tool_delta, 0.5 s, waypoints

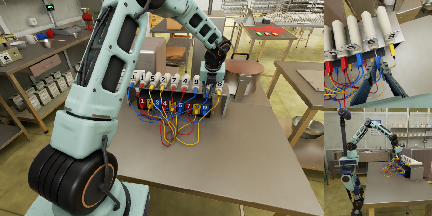R 209 433 680, 8 93 35, 98 0 -22, 14. Base. Camera 1465, -2 60 80, 100 3 0

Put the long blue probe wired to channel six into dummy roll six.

R525499510500501500486
